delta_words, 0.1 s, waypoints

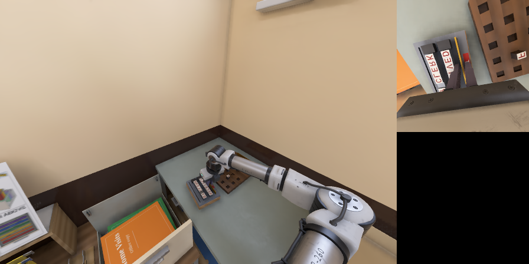R 56 576 475, -10 98 17, 88 1 47, 12. Base. Camera 1428, 0 49 87, 100 0 0

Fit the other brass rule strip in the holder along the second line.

R right 1 up 15 away 1 tipright 1 B500500500
